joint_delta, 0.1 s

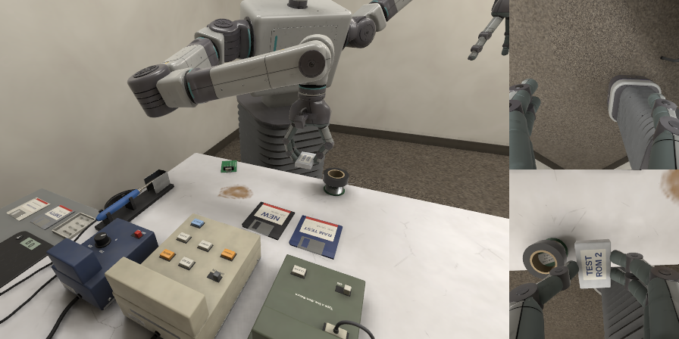R joints 86 47 -66 108 -101 102 11, 522 -163 828, -1 0 -100, -70 -72 1, 35, tips 0 -27 145, 12 26 147, -12 26 146. L joints 19 126 1 102 -54 85 -80, 496 425 1024, 0 0 -100, 0 -100 0, 126, tips 0 75 145, 12 -74 147, -12 -74 147. Torso joints 126. Camera 1026 -464 1138, -82 26 -51, 33 94 -4

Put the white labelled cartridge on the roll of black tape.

R531417483419486503346485t500512496i500490497m500491497 L502499499501500500500500
